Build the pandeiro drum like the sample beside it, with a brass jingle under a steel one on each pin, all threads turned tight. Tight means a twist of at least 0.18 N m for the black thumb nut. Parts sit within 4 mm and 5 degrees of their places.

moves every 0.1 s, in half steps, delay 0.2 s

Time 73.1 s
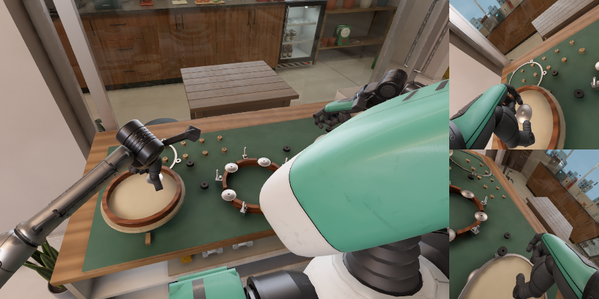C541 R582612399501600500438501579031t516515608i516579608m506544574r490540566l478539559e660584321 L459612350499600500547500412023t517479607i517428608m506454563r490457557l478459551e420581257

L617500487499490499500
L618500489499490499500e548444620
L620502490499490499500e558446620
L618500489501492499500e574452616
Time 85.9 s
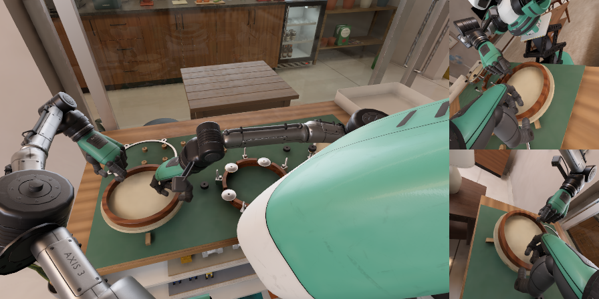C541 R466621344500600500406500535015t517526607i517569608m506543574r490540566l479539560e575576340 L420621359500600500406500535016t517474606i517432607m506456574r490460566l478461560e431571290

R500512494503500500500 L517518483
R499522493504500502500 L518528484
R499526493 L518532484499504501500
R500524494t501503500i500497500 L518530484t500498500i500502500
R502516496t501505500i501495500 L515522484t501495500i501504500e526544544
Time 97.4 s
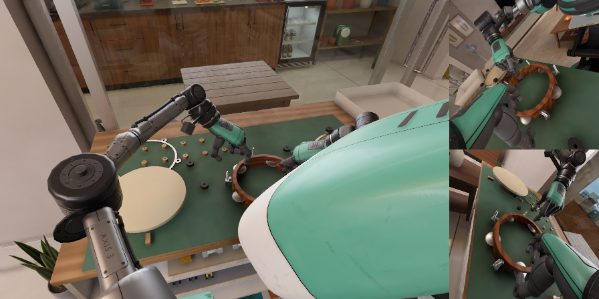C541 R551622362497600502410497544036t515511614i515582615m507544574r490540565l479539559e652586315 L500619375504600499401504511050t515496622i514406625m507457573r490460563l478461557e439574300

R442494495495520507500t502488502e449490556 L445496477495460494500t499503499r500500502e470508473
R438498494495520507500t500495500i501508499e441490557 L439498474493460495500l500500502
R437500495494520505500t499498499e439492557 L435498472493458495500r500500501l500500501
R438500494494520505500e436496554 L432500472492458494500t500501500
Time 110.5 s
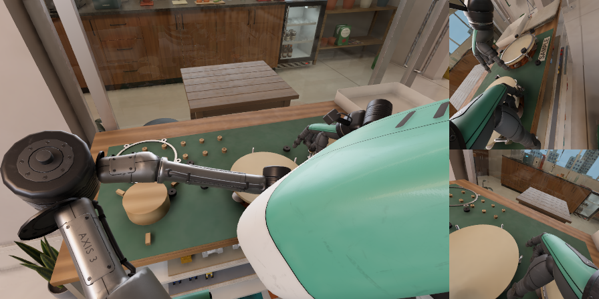C541 R558616377468595492475500597067t515491624i515602625m507544574r490540566l479539559e655586311 L538628333500600500444500417068t515509624i515397624m507456575r490459566l479461559e443558296

L503500495
L506496492e501504504
L508488488
L508468488
L506448492
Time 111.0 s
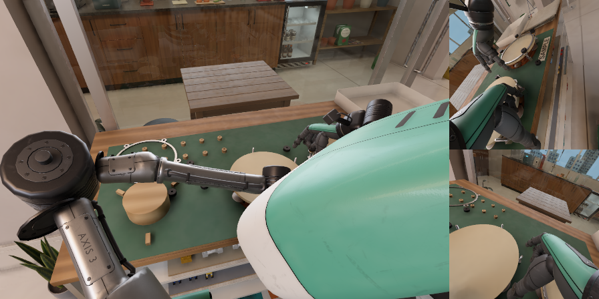C541 R558616377468595492475500597067t515491624i515602625m507544574r490540566l479539559e654586311 L539627333500600500444500417068t515509624i515397624m507456575r490459566l479461559e444556295

L503442497
L502450496
L502470496
hold
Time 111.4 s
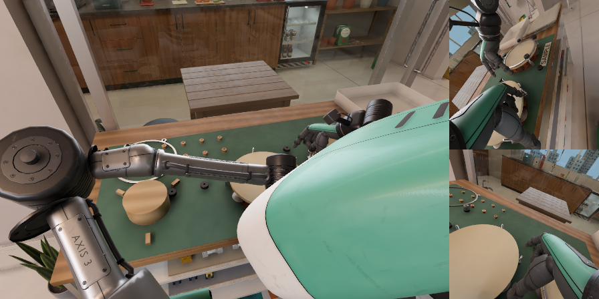C541 R558616377468595492475500597067t515491624i515602625m507544574r490540566l479539559e654586311 L539618332500600500444500417068t515509624i515397624m507456575r490459566l479461559e443553292

hold
hold
hold
R500488497 L502492496
R500478497 L502486496e496508504
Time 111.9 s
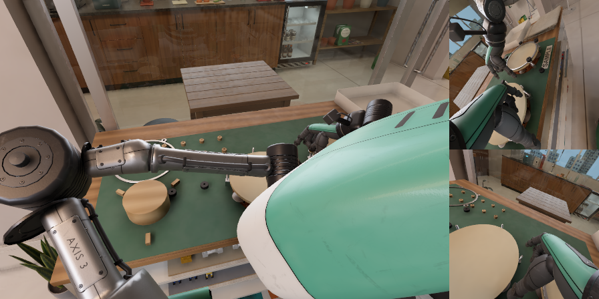C541 R558616377468595492475500597067t515491624i515602625m507544574r490540566l479539559e655586311 L539615332500600500444500417068t515509624i515397624m507456575r490459566l479461559e443553292

R502480496 L503486497e497508505
Le500510508
hold
hold
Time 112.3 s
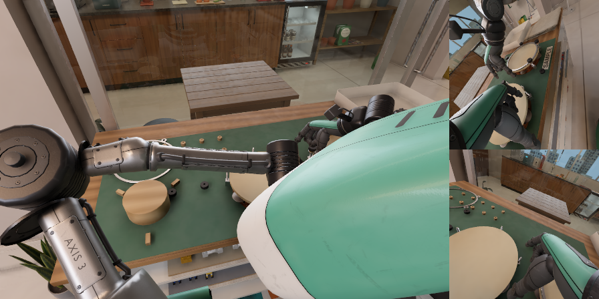C541 R558613377468595492475500597067t515491624i515602625m507544574r490540566l479539559e654585311 L539613332500600500444500417068t515509624i515397624m507456575r490459566l479461559e443551291

B500501501
B503507511
B506517529
B510528546
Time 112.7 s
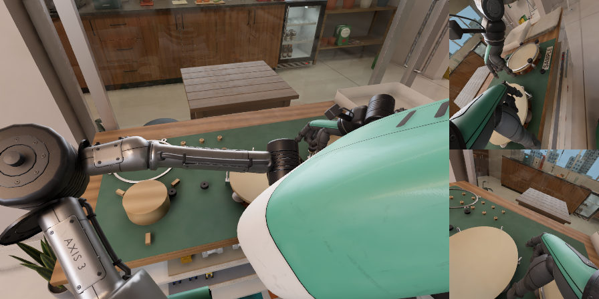C541 R557613377468594492474500597067t515491624i515602625m507544574r490540566l479539559e653585312 L538613332500600500445500417068t515509624i515397624m507456575r490459566l479461559e442551290

B512533555
B512532552
L502500496 B508523539
B503511518
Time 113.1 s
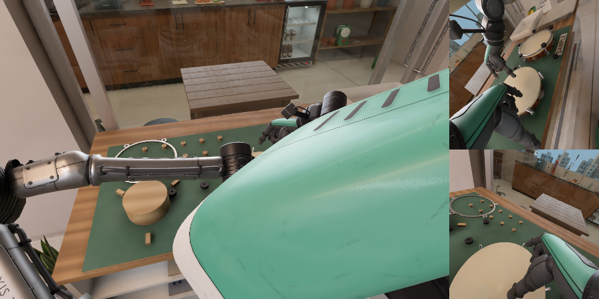C541 R522613379470595487461500592067t515491624i515602625m507544574r490540566l479539559e628585328 L510613332501600500457500410068t515509624i515397624m507456575r490459566l479461559e423551277

hold
hold
hold
hold
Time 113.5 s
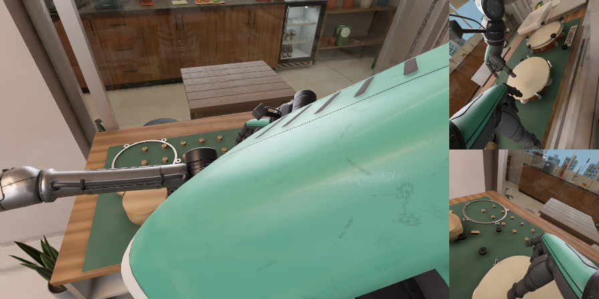C541 R517613378470595487458499591067t515491624i515602625m507544574r490540566l479539559e623585330 L506613330500600500460500409068t515509624i515397624m507456575r490459566l479461559e418551273

hold
hold
hold
hold
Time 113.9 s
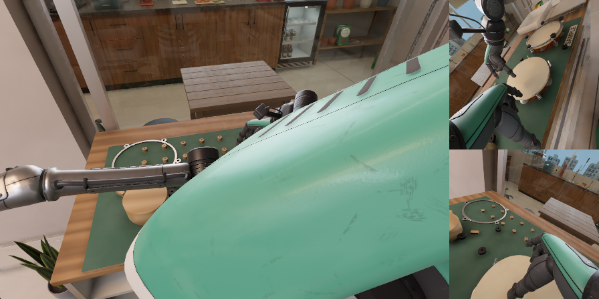C541 R516613378470595487458500591067t515491624i515602625m507544574r490540566l479539559e623585331 L505613330500600500460500408068t515509624i515397624m507456575r490459566l479461559e418551273

R500500497
hold
R496500498t500507501i500493501 L489500502t500493501i500509501
R484496503501502499500t500512501i500487500 L469494514500498500500t500488500i500514498
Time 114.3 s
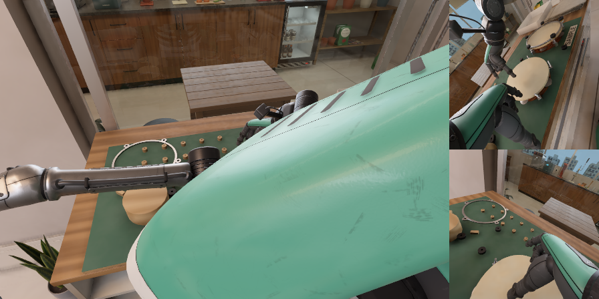C541 R516613378470595487458500591067t515491624i515602625m507544574r490540566l479539559e623585331 L506613330500600500460500408068t515509624i515397624m507456575r490459566l479461559e418551273

R467492511502504496500t500512499i500487496 L445490528500492497500t500488499i500514495
R448490517502506490500t500509495i500490491 L422492542500482492500t500491495i500512488
R436494522502508487500t499509489i500490484 L407496548501476489500t500491489i501512485e455548470
R429496523504512486500t501511483i501489486 L402498552501476489500t501489484i501511488e461544471
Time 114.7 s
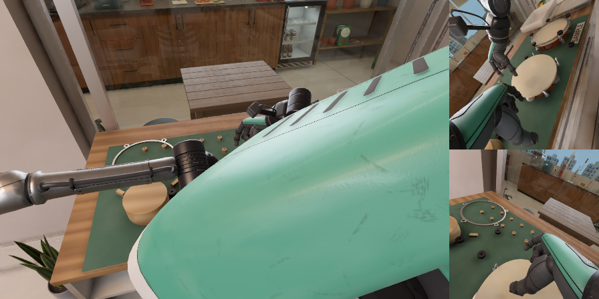C541 R510612381473596488460500592045t515504623i515586621m507544574r490540566l479539559e616583336 L496611336503600500465501406045t515496623i515415619m507456575r490459566l479461559e412556268

R426498525505512485500t501510486i501490491 L402498552501478489500t501490487i501509494e469542477
R426498525505512485500t501511492i500497497 L404500551500478492500t501489492i500502498e473542484
R425498527505510485500t500504498i501496500 L404500551500480492500t500497497i500503500e482536495
R425500524504510486500t500505499i500497500 L402502552500480492500t500496499e489530502
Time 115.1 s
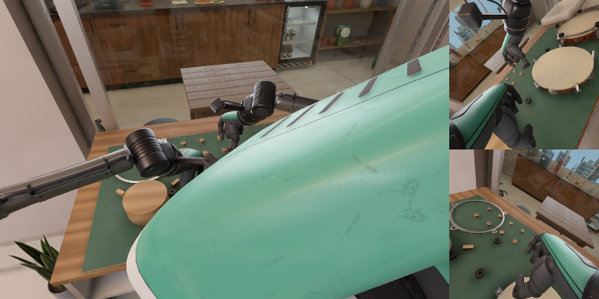C541 R496611386482598492468502595026t516517607i516574608m507544574r490540566l479539559e597579347 L476611347511599501481503402026t516483608i516427608m507456575r490459566l479461559e405563259

R425500524505510488500t500500499i500498499 L402500552502480490500t500500499i500502500m500500499
R426504525505512488500i500499500 L402502550500480492500t500497499i501504499m500500498r500500498l500500499
R428506527504512486500t500499500i500499500 L404500551500480492500t500498500i500500499m499500500r500501500l500500501
R426512525505512485500t500502500i501496499m500500498r500501499l500500499 L402500552500480492500t500499500i500502499m500501500l500501500
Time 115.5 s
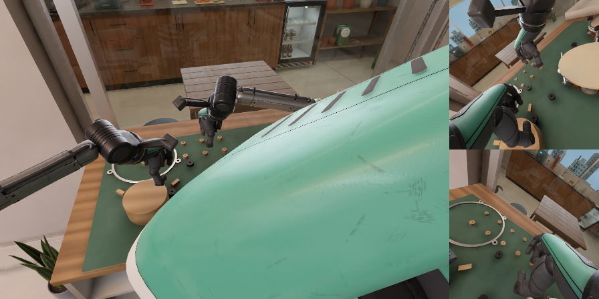C541 R481611392492600495475503597022t516520606i517572607m507544574r490540566l479539559e577574351 L455611358517599503495504400022t516479606i517429607m507456574r490459566l479461559e401568255

R434518522505512485500t500501500i500499500m499500500r500501500l500500501 L404500551502480490500i499498501m500500501l500500501e505518533
R445522517504510486500t500503500i500498500l500500499 L402500550500480492500i500499501e510510542
R457526512503508489500t500501500i499502501m500500501r500500501l500500501 L404500551500478492500
R467530508503508492500 L405500550500478492500t500499500
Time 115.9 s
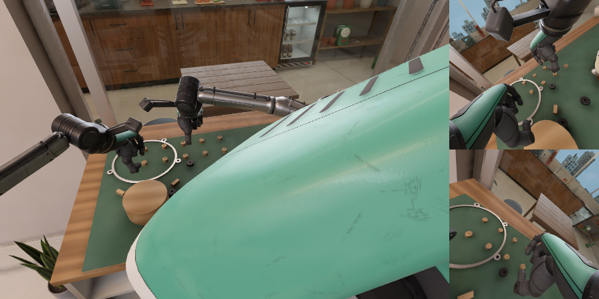C541 R467614398503600497483503599020t516522606i517570607m506543574r490541566l478539559e556573349 L435611369523597506509504400021t516478606i517429608m506456574r491460566l479461560e401571256

R477540504503508492500i500502500 L407508548502478490500
R486546502503506492500 L408514547502476490500
R493548498503506492500 L418524541502476490500
R499548496502506493500e449532484 L436532530500480492500
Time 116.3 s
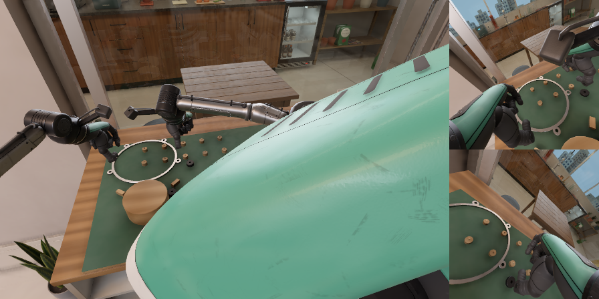C541 R462620400508600498488503599020t516522606i517571608m506544574r490541566l478539560e547575347 L418612378528596509522503402020t516477606i517429608m506456574r491460566l479461560e401572260

R503550495502506493500 L456544520500484494500e522528561
R503548495502506493500 L474556513500486494500e521528554
R503546495502506493500 L486562505502486496500
R503538495502504493500 L496568496500486494500
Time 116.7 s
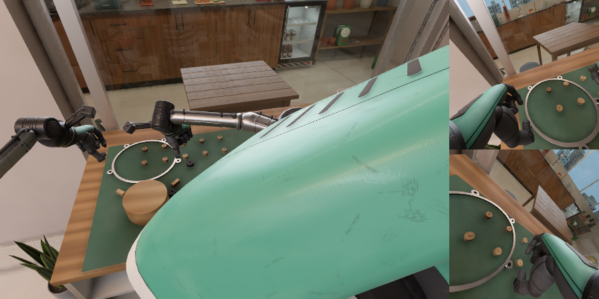C541 R461631400514599500493501600020t516522606i517572607m506544574r490541566l478539560e541579345 L405621385532594513536501407020t516477606i517429608m506456574r491460566l479461560e403577266

R505530493502504496500 L502566493500488494500
L503560495502488496500
L503544495500492497500
L502520493500496500500
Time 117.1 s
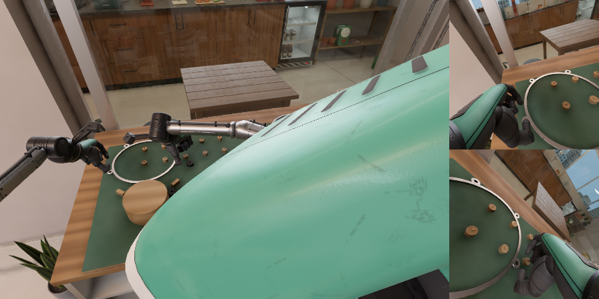C541 R461637400518598500496501600020t516522606i517572607m506544574r490541566l478539560e538581345 L404632386535592516543500409020t516477606i517429608m506456574r491460566l479461560e402580266

L503502495
hold
hold
R503502495
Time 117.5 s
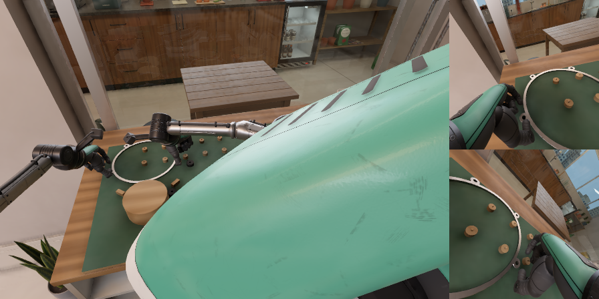C541 R461637400517598500496501600020t516522606i517572607m506544574r490541566l478539560e538581345 L404636386535592517545499411020t516477606i517429608m506456574r491460566l479461560e402582266

hold
R500506492500498500500 L499504490
R496514490499496499500 L492512485503498500500
R495522488499496499500e464540484 L492520485503496500500
R499524490e467544487 L498524491e515518535
R503520492t501505500i500495500e472542487 L503518495t501495500i500505500
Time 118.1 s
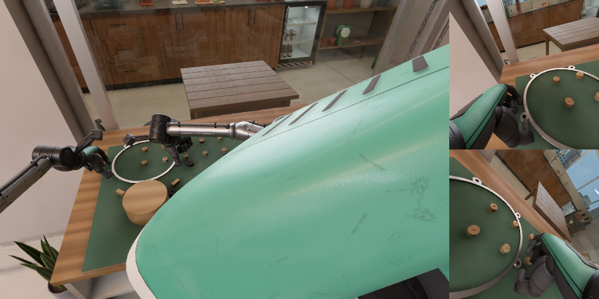C541 R460639400518598500494501600020t516522606i517572607m506544574r490541566l478539560e537583344 L403638385535592518546500411020t516477606i517429608m506456574r491460566l479461560e401583264

R506510495e472534487 L504508496
Re471530486 Li501505500
Ri500496501 Li501505500
Ri500496501 L503500495t500499500i500505500
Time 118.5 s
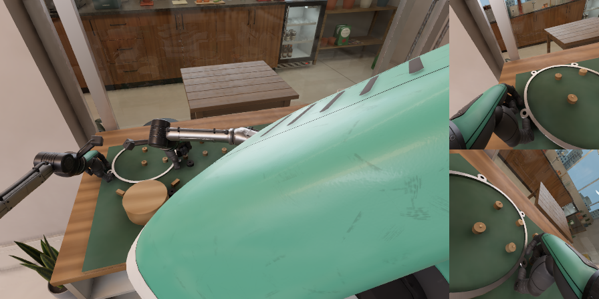C541 R460641399518598500494501600014t517526606i517568607m506544574r490541566l478539560e537587345 L403641385535592519546501411014t517473606i517433608m506456574r491460566l479461560e401583265

Rt500496500 Lt500499500i500505500
Ri501495500 Lt500497500i500505500
Lt500496500i500503500
Rt500499500i501495500 Lt500496500i500500499
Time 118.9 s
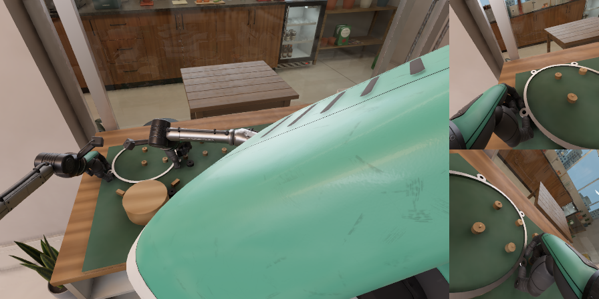C541 R460641400518598500494501600015t517525606i517566608m506544574r490541566l478539560e537587345 L403641384535592519546501411010t517471606i518438608m506456574r491460566l479461560e401583265

Ri501495500 Lt501497498i501505497m500500499l500500499
Lt501493496i502509495m500500497r500500498l500500497
Ri500495500 Lt501489494i502513493r500500497l501500497
Lm500500497
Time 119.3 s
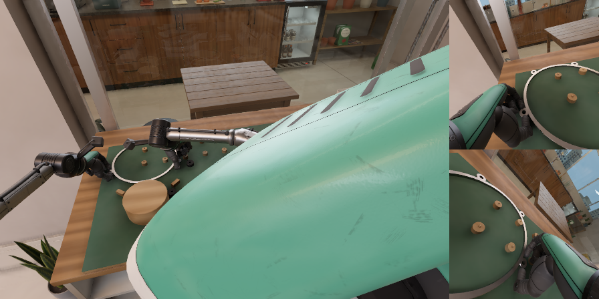C541 R460641400518598500494501600015t517523606i518563607m506544574r490541566l478539560e537587345 L403641384535592519546501411007t517469607i518439608m506456574r491460566l479461560e401583265

Ri500495500 Lt501488494i503514493m500500497r500500497l501499498
Lm500500497r500500497l500500498
Ri501495500 Lm500500497l500500498
Lm500500497r500500497l500500498
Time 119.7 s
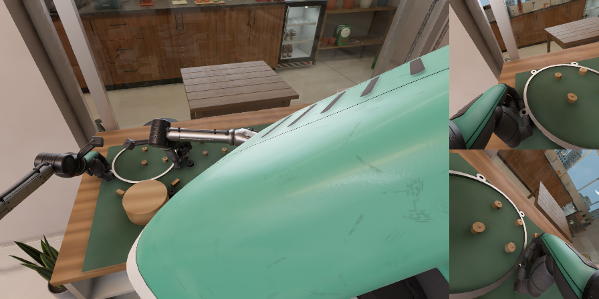C541 R460641400518598500494501600013t517523606i518561608m506544574r490541566l478539560e537587345 L403641384535592519547501411007t518469607i518439608m506456570r491460562l479460556e401583265

Ri501495500
R503502489 L504494496m500500497r500499497l500499498
R502494487i501495500 L504482496
R502476487i501495500 L506464498m500500497r499499498l500499498
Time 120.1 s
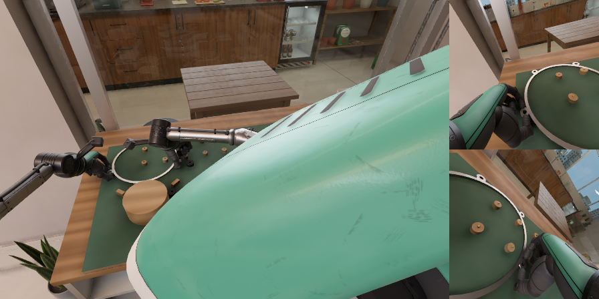C541 R460641400518598500494501600012t517523606i519558608m506544574r490541566l478539560e537587345 L403641384535592519547500412007t519469607i520439609m507456566r491460559l479460553e401583265

R502452487i501494499 L506444495
R510432481500502500500t500503499i500498498l501500499 L510428491501506501500
R523420466500510500500t501509498i501494496m500500498r500500497l501500498 L516416485499512501500m500499499r500498499l500499499
R539426447500516500500t500504500i499499500m500500501r500499500l501500500 L531424478499518501500e515484529
